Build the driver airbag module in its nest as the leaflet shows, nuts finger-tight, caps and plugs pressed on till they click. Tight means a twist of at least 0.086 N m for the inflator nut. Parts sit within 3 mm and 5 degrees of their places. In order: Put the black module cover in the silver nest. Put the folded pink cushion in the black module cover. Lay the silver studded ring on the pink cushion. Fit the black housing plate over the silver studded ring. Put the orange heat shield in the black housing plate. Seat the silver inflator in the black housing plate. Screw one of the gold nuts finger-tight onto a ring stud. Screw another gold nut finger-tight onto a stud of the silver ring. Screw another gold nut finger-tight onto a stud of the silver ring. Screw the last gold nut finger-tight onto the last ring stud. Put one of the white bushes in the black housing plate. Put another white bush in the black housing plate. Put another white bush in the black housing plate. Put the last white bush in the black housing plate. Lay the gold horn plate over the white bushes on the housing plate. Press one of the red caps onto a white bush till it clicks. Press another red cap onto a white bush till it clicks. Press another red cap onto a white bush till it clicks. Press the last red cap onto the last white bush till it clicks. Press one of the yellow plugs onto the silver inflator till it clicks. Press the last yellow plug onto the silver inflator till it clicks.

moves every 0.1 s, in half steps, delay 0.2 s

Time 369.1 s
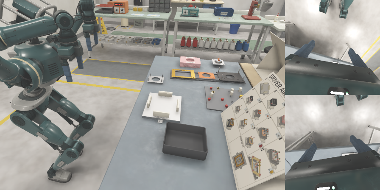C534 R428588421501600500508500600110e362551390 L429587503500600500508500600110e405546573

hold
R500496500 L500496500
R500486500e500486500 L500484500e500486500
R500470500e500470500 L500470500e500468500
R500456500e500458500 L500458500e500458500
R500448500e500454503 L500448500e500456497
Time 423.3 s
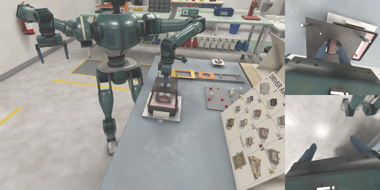C534 R384594471500600500588500547110e333547525 L531626464501600499479499402038e577559522

L493502468
L490504452
L489506443503500500500
L488506440
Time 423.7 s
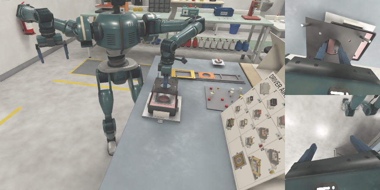C534 R384594471500600500588500547110e333547525 L531626461501600499479499402038e576559520

L487508445
L492510463
L497514483e490500490
L501516496
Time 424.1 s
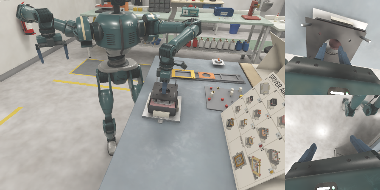C534 R384594471500600500588500547110e333547525 L529628450501600501479501402038e568561511

L501514498
L500512500
L500510500
hold
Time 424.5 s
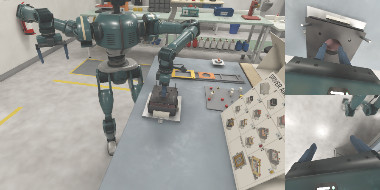C534 R384594471500600500588500547110e333547525 L528631447501600500479501402038e567562509

L500500500500498500500
L500498500
hold
L500500500
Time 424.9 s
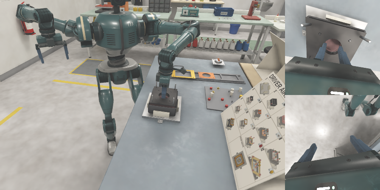C534 R384594471500600500588500547110e333547525 L528633447501600500479501402038e567563509

L500508500
L500514500
L500516500
L500514500
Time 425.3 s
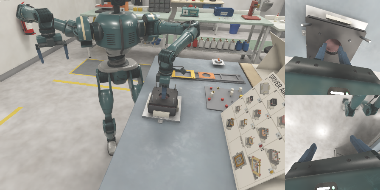C534 R384594471500600500588500547110e333547525 L528634447501600500480501402038e567563509

hold
hold
hold
L500500500500500500490
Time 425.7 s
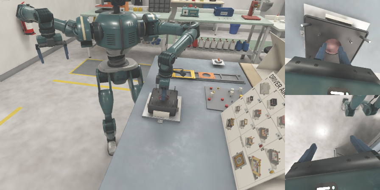C534 R384594471500600500588500547110e333547525 L528636447501600500480501402038e567564509

L500500500500500500490
L500500500500500500492
hold
hold
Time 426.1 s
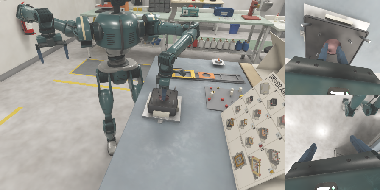C534 R384594471500600500588500547110e333547525 L528636447501600500480500402028e567564509

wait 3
L500484500
L500466500
L502442501500502500500
L507428505500506500500
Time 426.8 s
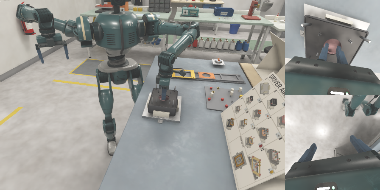C534 R384594471500600500588500547110e333547525 L528635447501600500480501402026e567564509

L521434515500518500500
L542454527500532500500
L566478541500550500500
L582496550500562500500
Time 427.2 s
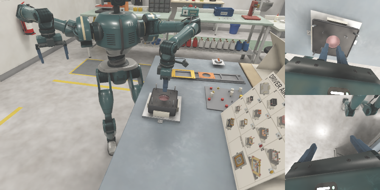C534 R384594471500600500588500547110e333547525 L530622448501600500474500403026e568558512

L594504558500572500500
L595506559500574500500
L584504554500568500500e540508575
L569504544501556498500
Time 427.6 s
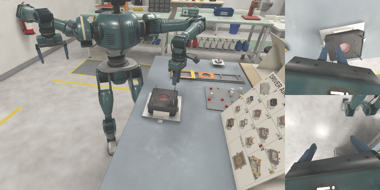C534 R384594471500600500588500547110e333547525 L546620458501600499437500422026e579559525

L547502530501538498500
L529502518500522500500
L514502508500512500500
hold
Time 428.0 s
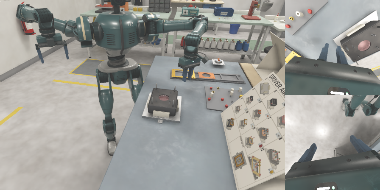C534 R384594471500600500588500547110e333547525 L560620467500600499412500453026e586561538

L500500500
hold
B500500501
B502499509
B504498525
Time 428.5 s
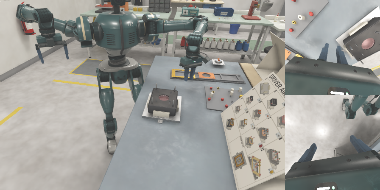C534 R384594471500600500588500547110e333547525 L562621468500600499409500458026e587562540

B507497543
B509496557
B511495566
B512495569
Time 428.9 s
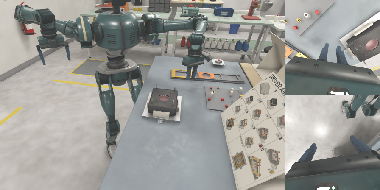C534 R390594465500600500585500553110e335547515 L568620474501600499412500452026e587562547

B511495566
B510496558
B507497545
B505498528
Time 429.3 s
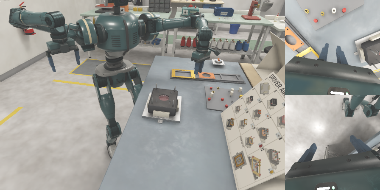C534 R409594449500600500573500568110e345547488 L582621491501600499423500436026e587562567

B501499511
hold
hold
hold
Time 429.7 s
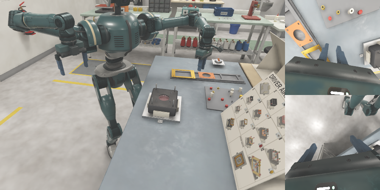C534 R419594443500600500567500574110e352547475 L587621501500600499429500430026e586562577

hold
L509506511500510500500
L520512527500522500500
L539522552500540500500
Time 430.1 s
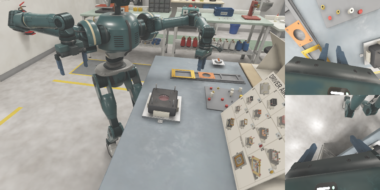C534 R419594443500600500567500574110e352547476 L587621501501600499429500430026e586562577

L554532572500556500500
L565538585500566500500
L569540590501570498500
L565538585501568498500
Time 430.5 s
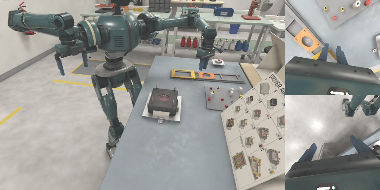C534 R419594443500600500567500574110e352547476 L594625511500600499413500451026e585565586

L557536576501562498500
L546534559501550498500
L533532543500536500500
L518530523500520500500
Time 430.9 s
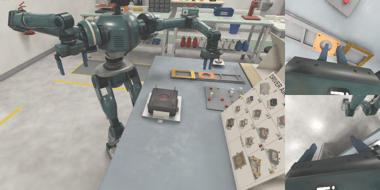C534 R419594443500600500567500574110e352547476 L608633528500600500400500496026e583570599

L508526510
L502514501
L500506500
hold
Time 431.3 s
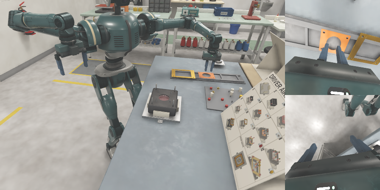C534 R419594443500600500567500574110e352547476 L612639534500600500401500514026e582572602

hold
hold
L496510502
L493520503500502500500
L495530504
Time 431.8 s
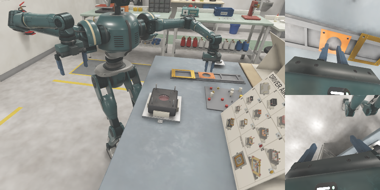C534 R419594443500600500567500574110e352547476 L612640534500600500401500513026e582572602

L496532502e499500494
L497528500
L498518499
L500510500
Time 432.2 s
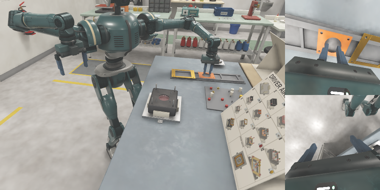C534 R419594443500600500567500574110e352547476 L611644535500600500401500514026e582573602

hold
hold
hold
hold
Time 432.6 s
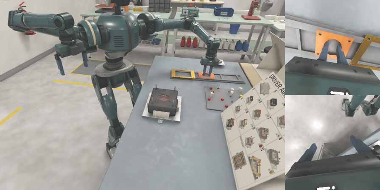C534 R419594443500600500567500574110e352547476 L611648535500600500401500514026e582573602

L500500500502500501515
hold
L500500500500500500500
hold
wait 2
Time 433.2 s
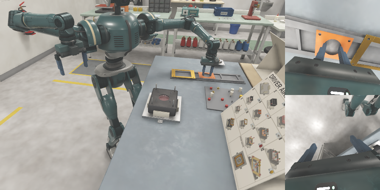C534 R419594443500600500567500574110e352547476 L611648535500600500401500514038e582573601

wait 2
L500484500
L497464498500498500500
L485448487500492500500
L469446471500486500500
L452456450500478500500
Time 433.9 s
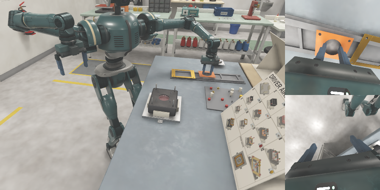C534 R419594443500600500567500574110e352547476 L611644535500600500401500514038e582572602

L435470433500468500500
L421478421500462500500e515482440
L415480416500458500500e515480430
L411478411500456500500e512476423
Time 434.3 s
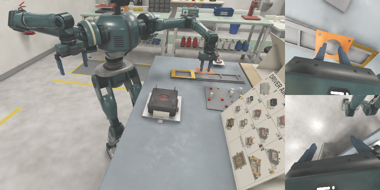C534 R419594443500600500567500574110e352547476 L602635525500600500400500498038e583570598

L409478410499456502500
L411476411499456502500
L408478411499456502500
L410478413499456502500
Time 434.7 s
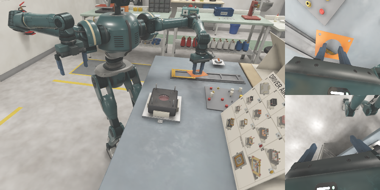C534 R419594443500600500567500574110e352547476 L584631507501600500405501468038e586566582

L411478411499454502500
L411478411500454500500e472476390
L411478411500456500500e464476392
L409476410499456502500e456478396
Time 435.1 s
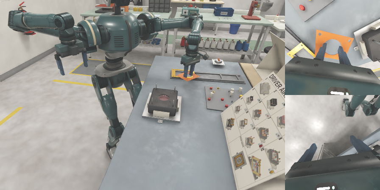C534 R419594443500600500567500574110e352547476 L565626489500600500420500439038e584562561

L411478411499456502500
L411478411499456502500
L412478414500456500500
L417478420500460500500
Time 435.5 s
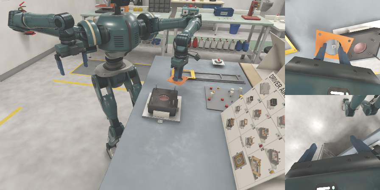C534 R419594443500600500567500574110e352547476 L546622470500600500443501418038e575558539

L429484431500466500500
L444504444499472502500
L458524459497480500500
L479532478498488499500
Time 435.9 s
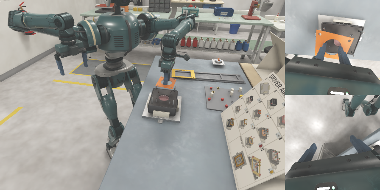C534 R419594443500600500567500574110e352547476 L529617453501600501469501405038e561556521

L493528493
L501516498
hold
hold
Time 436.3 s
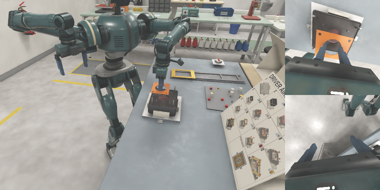C534 R419594443500600500567500574110e352547476 L524623447501600500479501402038e555559515

L500500500
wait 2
L508512499
L518526495
L525534496
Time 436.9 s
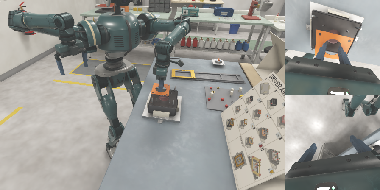C534 R419594443500600500567500574110e352547476 L524623447501600500479500402038e555559515

L522534496
L514528498
L504520498
L500514500
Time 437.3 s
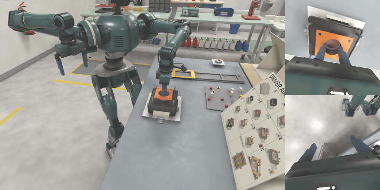C534 R419594443500600500567500574110e352547476 L528630446501600500479500402038e556563515

L500510500
L500506500
hold
hold
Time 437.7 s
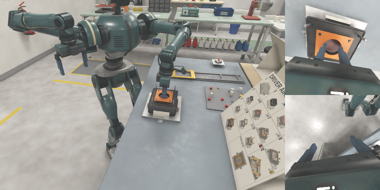C534 R419594443500600500567500574110e352547476 L529633446501600500479500402038e556565515

hold
L500504500
L500508500
L500510500
L500508500
hold
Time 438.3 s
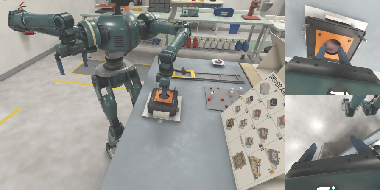C534 R419594443500600500567500574110e352547476 L528634446501600500479500402038e556565515

hold
hold
L500500500500500500490
L500500500500500500490
L500500500500500500490
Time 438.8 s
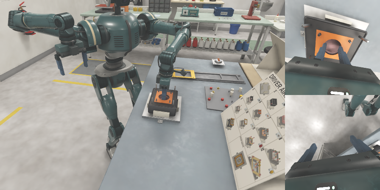C534 R419594443500600500567500574110e352547476 L528635446501600500479500402038e556566515

L500500500500500500497
hold
hold
hold
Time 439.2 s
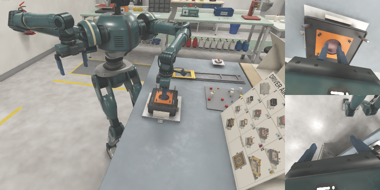C534 R419594443500600500567500574110e352547476 L528635446501600500479500402028e556566515

hold
L500486500
L500468500
L500450500
L500442500
L500450500
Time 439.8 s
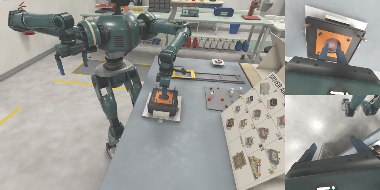C534 R419594443500600500567500574110e352547476 L528632446501600500479500402026e556564515

L500468500
L500486500
hold
hold
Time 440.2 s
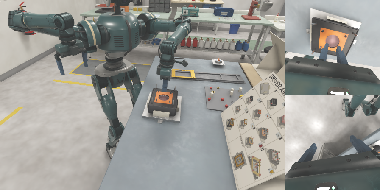C534 R419594443500600500567500574110e352547476 L528622446501600500479500402026e556560516

L511502512500500500540
L527502531500500500540
L552502558500500500539
L570502578
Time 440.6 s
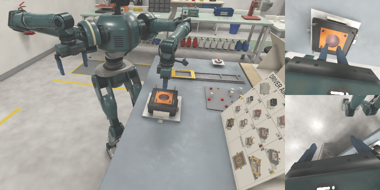C534 R419594443500600500567500574110e352547476 L529622447501600500479500402031e557559516

L582504592
L586504597500500500500e570490603
L588506601
L587504600
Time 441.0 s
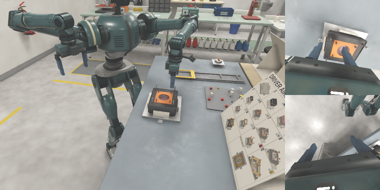C534 R419594443500600500567500574110e352547476 L542622462501600500479500402067e570558531

L587506600
L587506600
L587506600
L587504600
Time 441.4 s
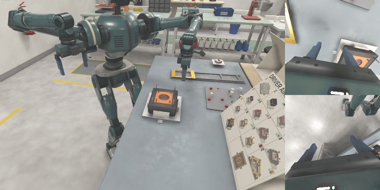C534 R419594443500600500567500574110e352547476 L560623483500600500479500402070e582558554

L587504600e505510611
L585504598
L587504600
L587506600
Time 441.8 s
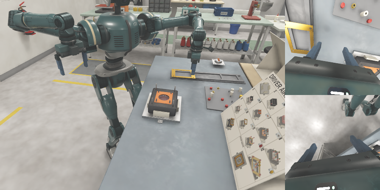C534 R419594443500600500567500574110e352547476 L578625504500600500479500402070e585561578

L587506600
L587504600
L585504598
L585504598
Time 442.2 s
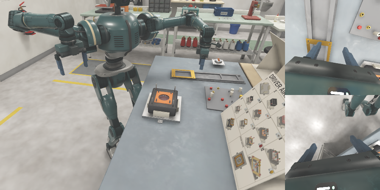C534 R419594443500600500567500574110e352547476 L596626524500600500479500402070e583566599

L584506600
L585506598501498498500
L585504598
L585504598
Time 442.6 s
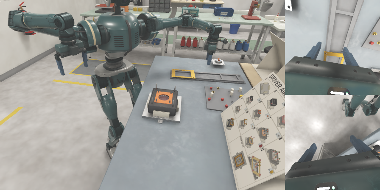C534 R419594443500600500567500574110e352547476 L614626545500600500479500402070e578571611

L585506598
L585506598500500500500
L581506593
L575506584
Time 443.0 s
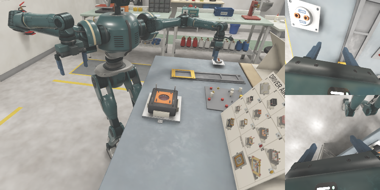C534 R419594443500600500567500574110e352547476 L631627566500600500480500402070e575573616

L562508568e514488473
L546514549e513490470
L528522527e509494480
L513524509
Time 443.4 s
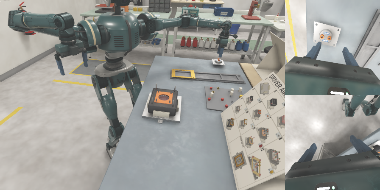C534 R419594443500600500567500574110e352547476 L646629584499600500480500402070e577572613

L504514501
hold
hold
L500500500
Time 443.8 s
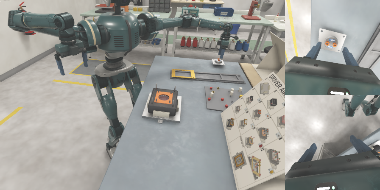C534 R419594443500600500567500574110e352547476 L650633588500600500480500402070e579571610

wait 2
L498516503
L494534508500502500500
L496542509
L499540504
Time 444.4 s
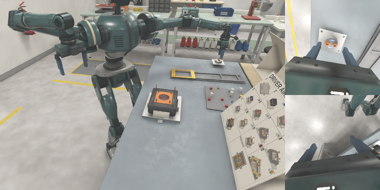C534 R419594443500600500567500574110e352547476 L650633588500600500480500402070e579572610

L500534500
L500528500
L500516500
hold
